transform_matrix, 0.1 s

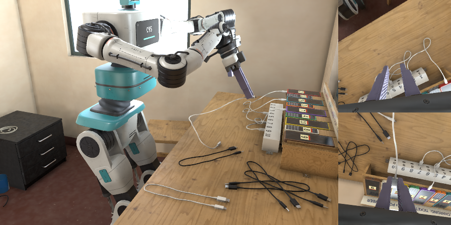R 551 12 210, 50 1 -86, -6 100 -2, 15. L 435 308 213, 19 0 -98, 33 94 6, 30. Base. Camera 663 -1071 557, -35 86 -37, 93 37 0
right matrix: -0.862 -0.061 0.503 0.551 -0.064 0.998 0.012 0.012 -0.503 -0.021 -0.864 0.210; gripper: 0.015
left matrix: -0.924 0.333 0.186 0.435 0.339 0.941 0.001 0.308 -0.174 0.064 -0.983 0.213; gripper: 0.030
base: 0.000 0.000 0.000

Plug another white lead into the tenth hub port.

right matrix: -0.912 -0.010 0.411 0.564 -0.011 1.000 0.000 0.014 -0.411 -0.005 -0.912 0.162; gripper: 0.000
left matrix: -0.924 0.334 0.185 0.435 0.340 0.941 0.000 0.308 -0.174 0.063 -0.983 0.213
